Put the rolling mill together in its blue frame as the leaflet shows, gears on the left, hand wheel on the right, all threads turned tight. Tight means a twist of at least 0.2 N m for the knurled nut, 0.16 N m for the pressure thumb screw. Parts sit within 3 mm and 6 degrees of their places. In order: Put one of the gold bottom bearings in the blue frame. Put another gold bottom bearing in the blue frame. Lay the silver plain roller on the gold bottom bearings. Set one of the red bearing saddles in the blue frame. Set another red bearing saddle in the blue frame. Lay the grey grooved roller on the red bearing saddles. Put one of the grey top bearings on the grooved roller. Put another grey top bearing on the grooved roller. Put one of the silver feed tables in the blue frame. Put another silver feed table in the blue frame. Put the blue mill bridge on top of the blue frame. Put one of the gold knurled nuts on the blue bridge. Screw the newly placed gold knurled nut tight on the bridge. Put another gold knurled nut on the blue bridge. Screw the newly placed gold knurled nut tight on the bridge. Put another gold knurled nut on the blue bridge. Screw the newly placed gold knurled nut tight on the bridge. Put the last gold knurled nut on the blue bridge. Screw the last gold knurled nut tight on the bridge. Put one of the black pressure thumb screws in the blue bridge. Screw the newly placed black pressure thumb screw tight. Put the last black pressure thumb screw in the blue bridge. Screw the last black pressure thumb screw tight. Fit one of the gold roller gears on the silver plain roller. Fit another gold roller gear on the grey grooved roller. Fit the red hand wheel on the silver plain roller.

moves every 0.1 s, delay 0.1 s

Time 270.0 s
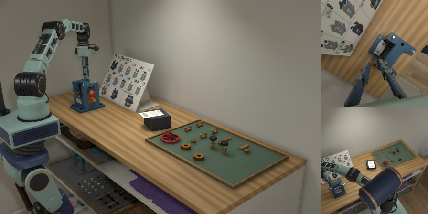C521 R382656803500600501518501402033e366576717

R500500500500445500500
R500500500500444500500
R499501500500445500500
R500500500500446500500
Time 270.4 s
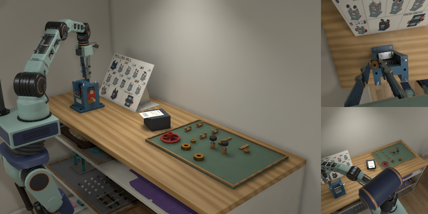C521 R382656803500600501580501439033e369576716

R500499500500446499500
R500500500500446499500
R499500500500445500500
R500501500499445500500
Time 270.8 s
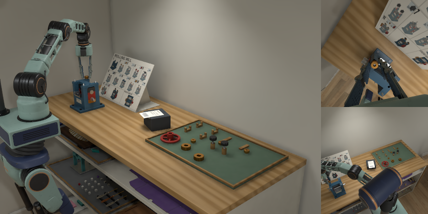C521 R382656803500600501598499518033e372576715

R500501500499445499500
R500500500500445500500
R500499500500445500500
R500500500500445500500
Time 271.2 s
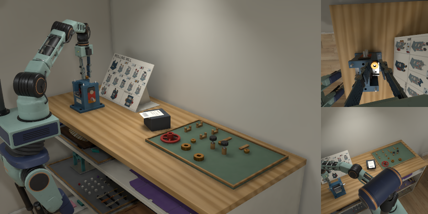C521 R382656803500600501543499590033e376578715

R499500501500445500500
R500500500500446500500
R501500499500445499500
R500500500500445499500
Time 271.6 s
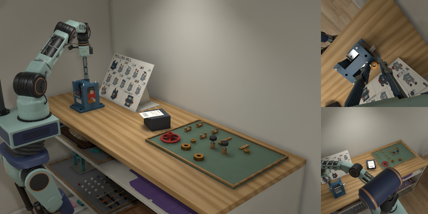C521 R383656803500600501462499592033e379579715

R499500500500448500481
R500500500500468500500
hold
hold
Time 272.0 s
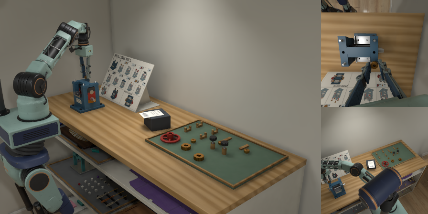C521 R383656802500600501416500554025e381580715

hold
hold
R499500501501523500500
R499500501501546501500
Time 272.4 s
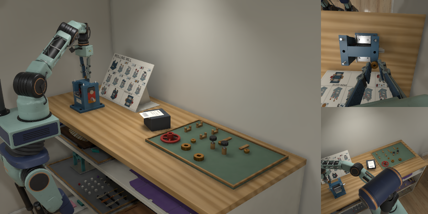C521 R383656803500600501425500566025e381579714

R499500501500554501500
R499500501500555501500
R499500500500555500500
R500500500500555500500
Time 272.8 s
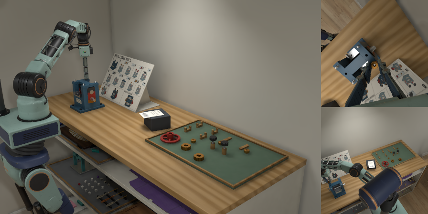C521 R382656803500600501497499600024e378578715

R500500500500556500500
R500500500500555500500
R500500500500555500500
R500500500500554500500
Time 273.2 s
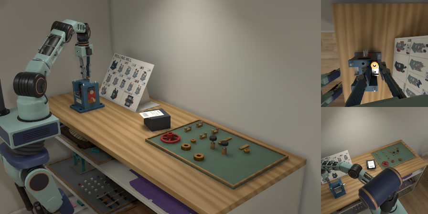C521 R382656803500600501573499568024e374577715

R500500500500555500500
R500500500500555501500
R500500500500555501500
R500500500500555500500
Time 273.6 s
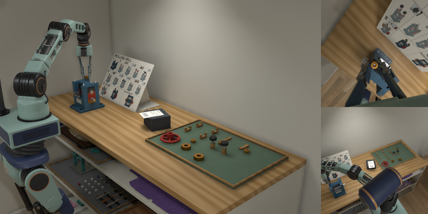C521 R383656803500600501600500491024e371577716

R499500500500555500500
R499500500500555500500
R499500500500554500500
R499500500500554500500
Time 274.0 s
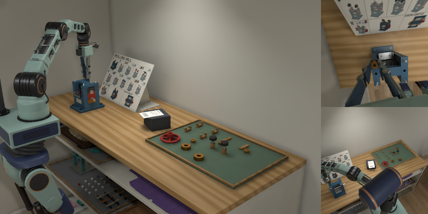C521 R383656803500600501560501420024e367577717

R499500500501556500500
R499500500501555500500
R499500500501555501500
R500500500500555501500
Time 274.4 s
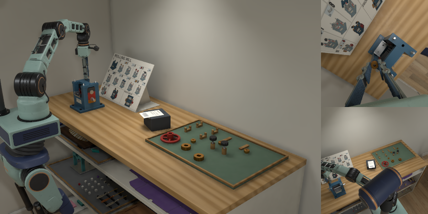C521 R382656803500600501480501402024e364576717

R500500500500554500500
R500500500500555500500
R500500500500556500500
R500500500500552500510
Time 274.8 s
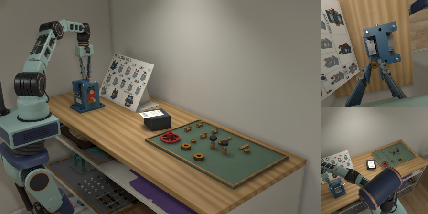C521 R382656803500600501419500441024e361577718

R500500500500531500508
R500500500500511500500
R501500500
R500500500500496500500
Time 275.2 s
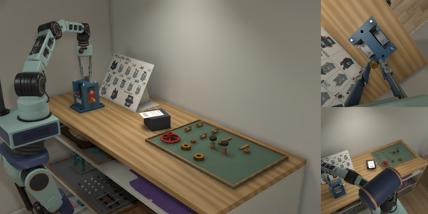C521 R382656803500600501403500476033e359578718

R500500500500476499500
R501500500500456499500
R500500500500447500500
R500500500500445500500
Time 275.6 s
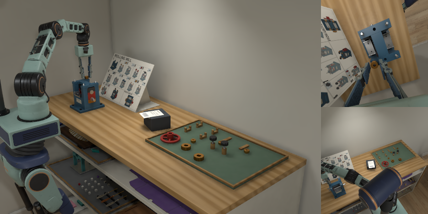C521 R382656803500600501430501428033e361577717

R500500500500445500500
R499500500499445500500
R500500500499444500500
R500501500500444500500
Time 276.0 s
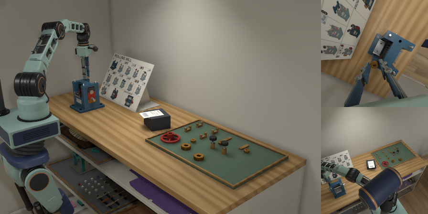C521 R382656803500600501496501400032e364576717

R500500500500445500500
R499500500500445500500
R500500500500445500500
R500500500500445500500
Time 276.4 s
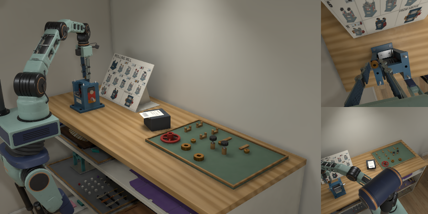C521 R382656803500600501572501431033e368576716

R500500500500445499500
R500500500500445499500
R500500500500445500500
R500500500499446500500
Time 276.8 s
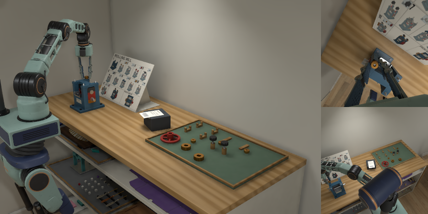C521 R382656803500600501598500518033e372576715

R500501500500445500500
R499501500500444500500
R500499500500444499500
R500500500500445499500
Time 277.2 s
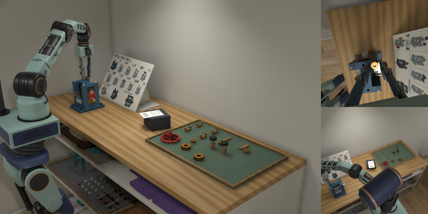C521 R382656803500600501552499586033e375577715

R500500500500446500500
R500500500500445500500
R500500500500445500500
R500500500500445499500
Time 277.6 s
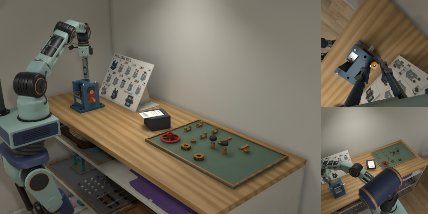C521 R382656803500600501472499596032e379578715

R500500500500445499500
R500500500500449500481
R500500500500468500500
hold
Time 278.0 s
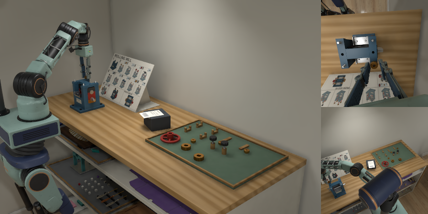C521 R382656803500600501418499558033e381579715

hold
hold
hold
hold
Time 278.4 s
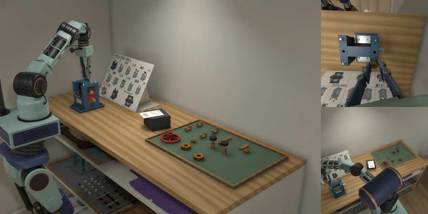C521 R383656803500600501416500555025e381579714

hold
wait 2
R499500501500523500500
R499500501500546500500
R499500501500554501500
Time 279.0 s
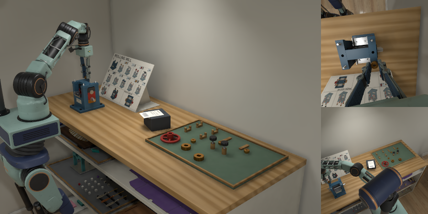C521 R383656803500600501439499579025e380579715

R499500501500555501500
R499500500500554500500
R499500500500555500500
R500500500500555500500
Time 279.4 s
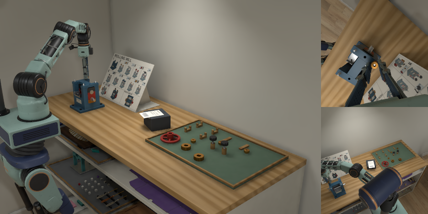C521 R382656803500600501518499598025e377578715

R500500500500555500500
R500500500500555500500
R500500500500555500500
R500500500500555500500
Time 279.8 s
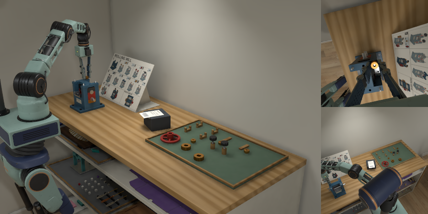C521 R382656803500600501586500552025e373577716

R500500500500554500500
R500500500500555500500
R500500500500555500500
R499500500500555500500
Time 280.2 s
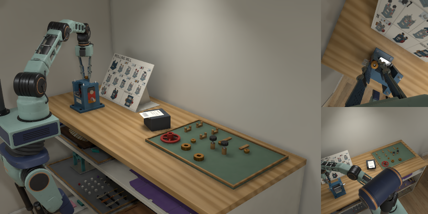C521 R383656803500600501596500472025e370577716

R499500500501555500500
R499500500501554500500
R499500500500555501500
R499500500500555501500
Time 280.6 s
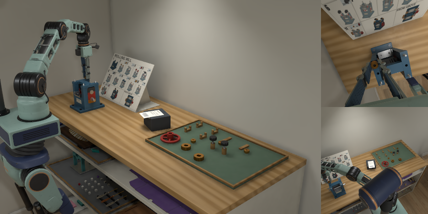C521 R383657803500600501552501415025e367576716

R500500500501555500500
R500500500501555500500
R500500500500555500500
R500500500500555500500
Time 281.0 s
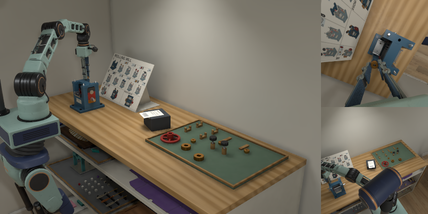C521 R382657803500600501462501408024e363577717

R500500500501551500500
R500500500500490500500
R500500500499469500500
hold
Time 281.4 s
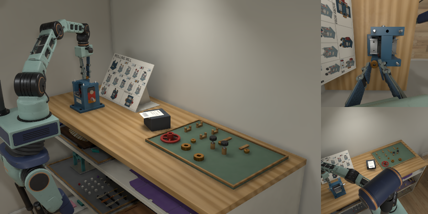C521 R382657803501600501451501413025e362577717

hold
hold
R500500500500518500500
R500500500500536500500
R500500500500544500500
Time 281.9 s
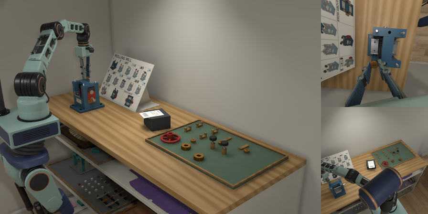C521 R382657803500600500436501423025e362578718

R500500500500543500500
R500500499501543500500
R500500499501540500500
R499500500500526500500
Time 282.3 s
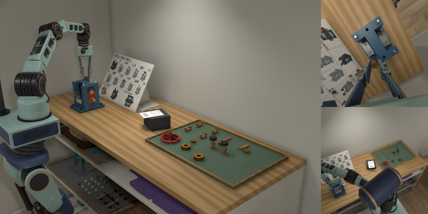C521 R382657803500600501405500469026e360578718

hold
R499500500500501500500
hold
hold
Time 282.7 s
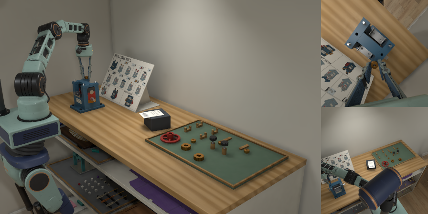C521 R382657803500600501400500492024e359578718

R499500500500500500511
hold
hold
hold
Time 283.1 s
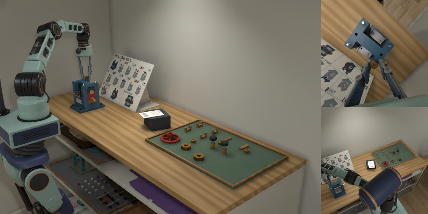C521 R382657803500600501400500492036e359578718

R501499500
R501493500
R501486500
R501478500
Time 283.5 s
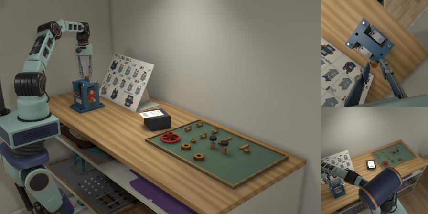C521 R382654803500600501400500492036e359577718

R501474500
R500478500
R500487500
R500494500
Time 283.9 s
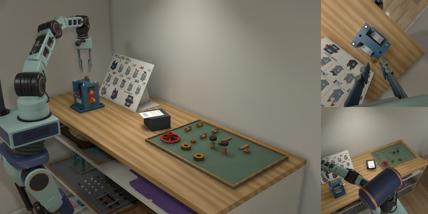C521 R382644803500600501400500492036e360576717

hold
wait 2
B500499500
B500495500
B500488500
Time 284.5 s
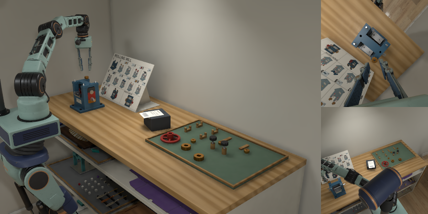C521 R382644802500600501400500492036e361577717

B500482500
B500477500
B500473500
B501470500
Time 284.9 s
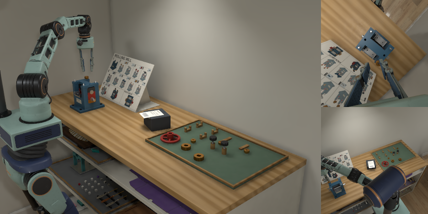C521 R387644797500600500400500492036e365577712

B501467500
B500465500
B500465499
B500466499
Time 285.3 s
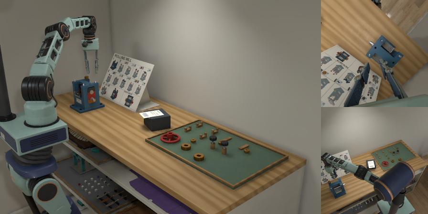C521 R397644785500600501400500492036e376577698

B501468500
B501471500
B500474500
B500479500
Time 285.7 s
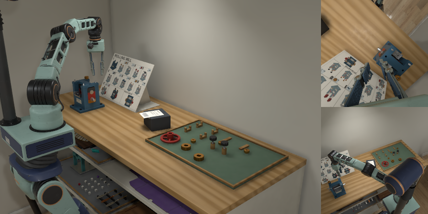C521 R407644774500600501400500492036e385577688

B500484500
B500489500
hold
hold
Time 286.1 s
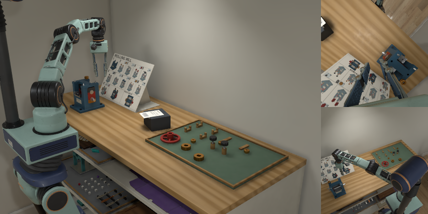C521 R411644769500600501400500492036e388577684

hold
hold
hold
R506501495500499499500
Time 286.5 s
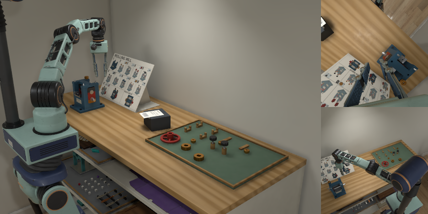C521 R410644769500600501400500492036e388577684

R513503489499497499500
R525504480499495498500
R537506472499493496500
R543507466498492495500
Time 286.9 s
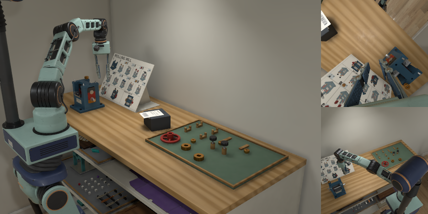C521 R419646763503600500401503487036e389569679

R546508463497491495500
R547509463497491495500
R548509462496491494500
R548508462496491494500
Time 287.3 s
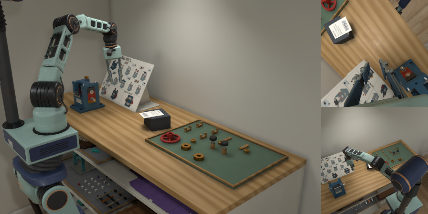C521 R439650747511599497404509473036e393561672

R547509463496491495500
R547509463496491495500
R546508463496491495503
R547508462496491495503
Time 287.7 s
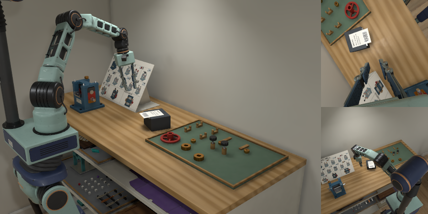C521 R460654730519598494410515459036e398557667

R547509463496491495500
R547509464496491495500
R547509463495491495500
R547509463495492496500
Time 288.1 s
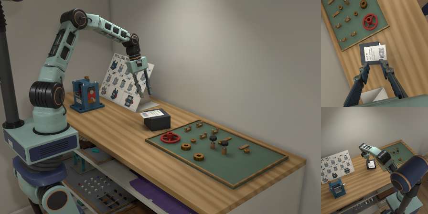C521 R481658714527596491418518446039e405556664

R547509463495492496500
R547509463495491495500
R547508462495491495500
R546509463495492496500
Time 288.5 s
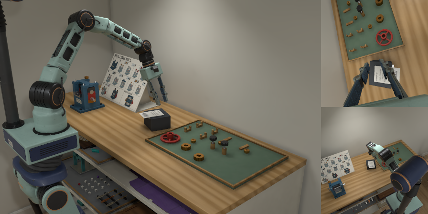C521 R502662698534593488427518434039e414558662

R546509463494492496500
R547509463494492495500
R547509463495492495500
R548508463494491496500
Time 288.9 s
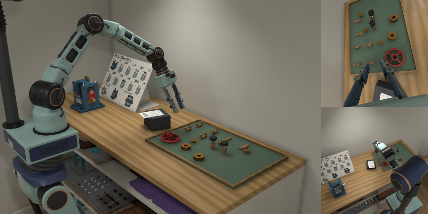C521 R522666681542590484436516425039e425562659

R547509463494491496500
R546509464494492495500
R546509463494492495500
R547509464494492496500
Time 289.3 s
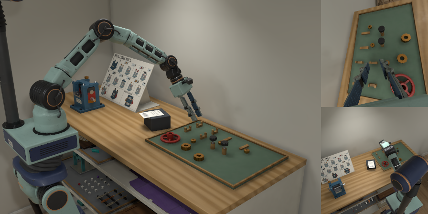C521 R544670665549585482448512416039e437569654

R548509464493492496500
R547509464493493496500
R544508466494493496500
R538507471495494496500
